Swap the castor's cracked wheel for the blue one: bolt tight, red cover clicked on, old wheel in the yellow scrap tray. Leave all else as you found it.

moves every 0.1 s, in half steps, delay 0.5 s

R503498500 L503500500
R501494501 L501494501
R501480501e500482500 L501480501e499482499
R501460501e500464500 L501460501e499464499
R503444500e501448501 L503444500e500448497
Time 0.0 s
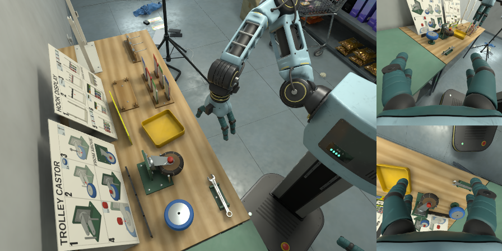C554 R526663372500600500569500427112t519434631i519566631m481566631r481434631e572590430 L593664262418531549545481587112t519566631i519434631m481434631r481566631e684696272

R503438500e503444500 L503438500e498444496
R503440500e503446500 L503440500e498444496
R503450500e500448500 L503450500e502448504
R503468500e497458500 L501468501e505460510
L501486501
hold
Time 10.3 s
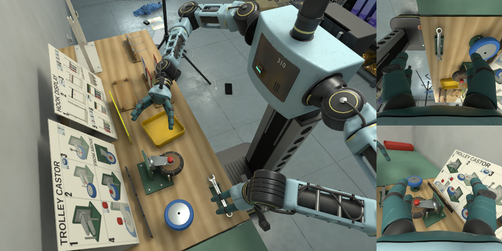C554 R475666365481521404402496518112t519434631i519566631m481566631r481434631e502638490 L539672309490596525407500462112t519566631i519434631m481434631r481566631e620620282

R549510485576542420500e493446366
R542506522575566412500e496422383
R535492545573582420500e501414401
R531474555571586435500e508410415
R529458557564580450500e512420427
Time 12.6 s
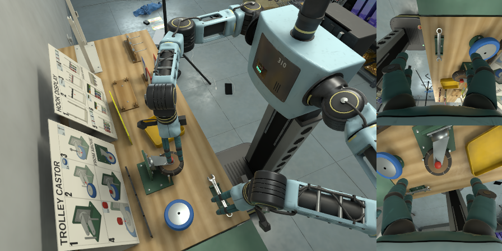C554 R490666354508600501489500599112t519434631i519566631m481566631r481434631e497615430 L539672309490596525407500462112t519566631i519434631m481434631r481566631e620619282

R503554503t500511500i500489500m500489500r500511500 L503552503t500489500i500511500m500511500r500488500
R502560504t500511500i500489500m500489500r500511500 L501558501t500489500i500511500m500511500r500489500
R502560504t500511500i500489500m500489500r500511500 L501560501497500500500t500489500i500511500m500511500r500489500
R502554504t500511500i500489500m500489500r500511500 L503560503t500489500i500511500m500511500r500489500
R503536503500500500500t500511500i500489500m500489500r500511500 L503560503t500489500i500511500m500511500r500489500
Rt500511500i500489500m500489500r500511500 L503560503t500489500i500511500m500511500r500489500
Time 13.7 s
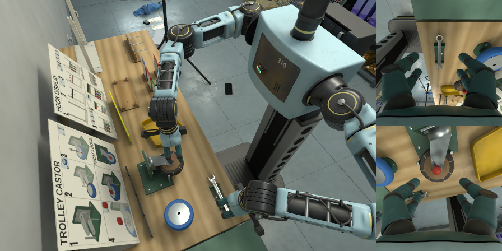C554 R490680354509600501489500599067t519460631i519542632m481542632r481458632e497623430 L539689309490596525407500462067t519540631i519458632m481458632r481542631e619623282

Rt500504499i500495499m500495499r500505499 Lt500498499r500498499
Rt500501500i500498500m500498500r500502500 Lt500493499i500508498m500508498r500492498
Ri500499500m500499500r500501500 Lt500500501i500501500m500501500r500499500
Lt500494499i500510498m500510498r500490498
Lt500502501i500499501m500499501r500501501
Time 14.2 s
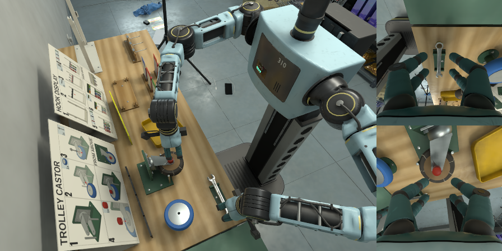C554 R490680354509600501489500599035t519475631i519526632m481526632r481474632e497623430 L539697309490596524407500462034t519525631i519475632m481475632r481525631e618625282

L500498503t500502500
hold
hold
L500498503
hold
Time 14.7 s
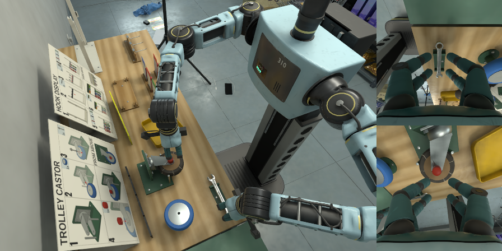C554 R490680354509600501489500599032t519476631i519524631m481524631r481476631e497623430 L539697309490596524407500462023t519520631i519481630m481481630r481519630e618625282

hold
R500516500
R501532499500498500500
R501550496
R501556496
R500552497
R501542499
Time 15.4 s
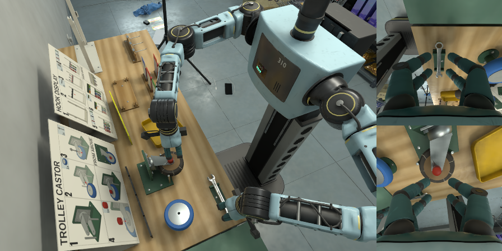C554 R490681354509600501489500599032t519476631i519524631m481524631r481476631e497623430 L539697309490596524407500462029t519523631i519478631m481478631r481522631e618625282

R501532501499500501500
R501526501e504508493
R500516503e501500496
hold
hold
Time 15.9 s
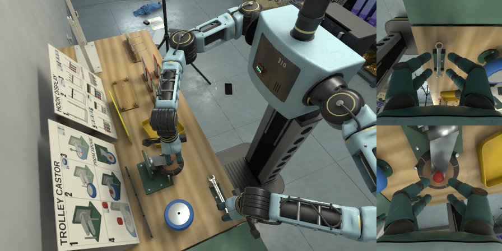C554 R490691353509600502488500599032t519476631i519524631m481524631r481476631e499628427 L539697309490596524407500462029t519523631i519478631m481478631r481522631e618625282

Rt500505500i500495500m500495500r500505500
hold
Rt500506500i500495500m500495500r500505500
Rt500506500i500495500m500495500r500505500
Rt500501500i500495500m500495500r500505500
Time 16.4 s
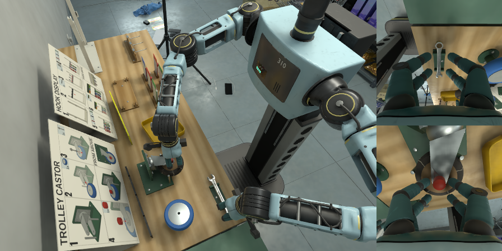C554 R490695353508600501488500599032t519476631i519524631m481524631r481476631e499629427 L539697309490596524407500462029t519523631i519478631m481478631r481522631e618625282

Ri500499500m500495500r500505500
Ri500500499m500495500r500505500
Rm500495500r500505500
Rm500495500r500505500
Rm500495500r500505500
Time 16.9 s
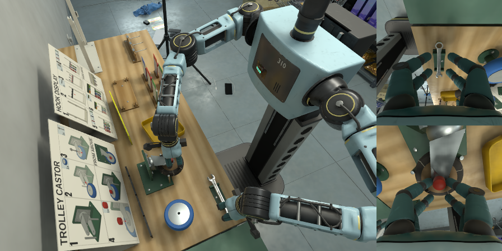C554 R490695353508600501488500599021t519482632i519519631m481518631r481482631e499629427 L539697309490596524407500462029t519523631i519478631m481478631r481522631e618625282

Rm500495500r500505500
Ri500501500m500495500r500505500
Rt500502499i500499500m500499499r500501499
Rt500507497i500492497m500493496r500507496
Rt500507498i500492498
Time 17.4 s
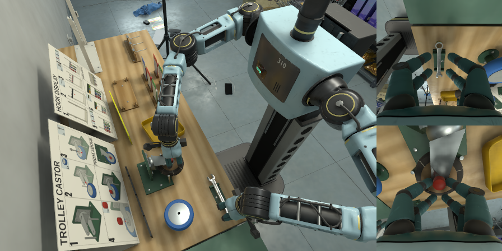C554 R490695353508600501488500599022t519481631i519519631m481511631r481489631e499629427 L539697309490596524407500462029t519523631i519478631m481478631r481522631e618625282

Ri500492498m500493497r500507497
Rt500506499i500492498m500492497r500507497
Rt500507498i500490497m500491496r500509496
Rt500508497i500489496m500490495r500510495
Rt500509497i500488496m500489495r500511495
Ri500487495m500488494r500512494
Rt500510496i500485494m500487493r500514493
Rt500511496i500484494m500486493r500515493
Rt500512496i500483494m500484492r500516492
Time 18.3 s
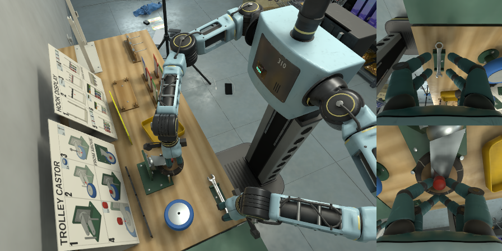C554 R490695353508600501488500599016t519484630i519517630m481505630r481495630e499629427 L539697309490596524407500462029t519523631i519478631m481478631r481522631e618625282

Rt500512495i500482493m500483491r500517491
Rt500513495i500481492m500482490r500518490
Rt500514494i500480491m500481489r500519489
Rt500515494i500478490m500480488r500520488
hold
Rt500516494i500476489m500478487r500522487
Rt500517493i500475488m500477486r500523486
R502498504t500518492i500474487m500476485r500524485
R502494504i500473486m500475484r500525484
R502490504t500519491i500472485m500474483r500526483
R502488504t500520491i500471485m500473482r500527482
R502484504t500521490i500470484m500472481r500528481
R503486503i500469483m500471480r500529480
R501484501t500522490i500468482m500470479r500529479
R501480501t500522489i500467481m500469478r500530478
R500474503t500523489i500466480m500469477r500531477
R500466503t500523488i500465479m500468476r500532476
R500466503
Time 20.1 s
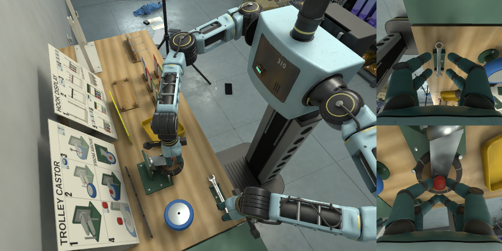C554 R490693353508600501488500599016t519485630i519517630m481505630r481495630e499628427 L539697309490596524407500462029t519523631i519478631m481478631r481522631e618625282

hold
R503490503
hold
hold
hold
